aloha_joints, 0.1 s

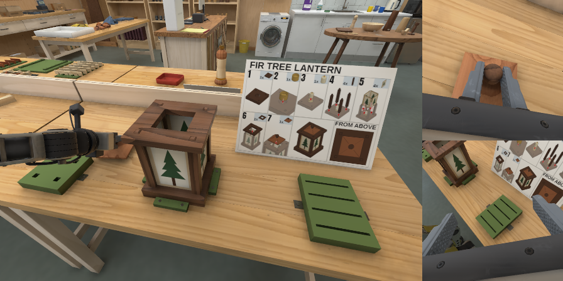R joints 12 68 48 107 -63 105 -22, 329 -388 350, 51 64 -57, 78 -62 0, 110. L joints 93 69 -120 102 -160 33 85, 567 376 56, 82 4 -57, 5 -100 0, 25. Torso joints 405. Base. Camera 125 9 439, 77 8 -64, 10 -100 0
[1.624, 1.209, -2.089, 1.784, -2.800, 0.569, 1.485, 0.22, 0.215, 1.189, 0.832, 1.867, -1.096, 1.837, -0.388, 1.00, 0.405, 0.000, 0.000, 0.000]

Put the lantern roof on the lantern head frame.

[1.681, 1.227, -2.090, 1.822, -2.724, 0.598, 1.414, 0.00, 0.215, 1.189, 0.833, 1.867, -1.096, 1.838, -0.388, 1.00, 0.405, 0.000, 0.000, 0.000]
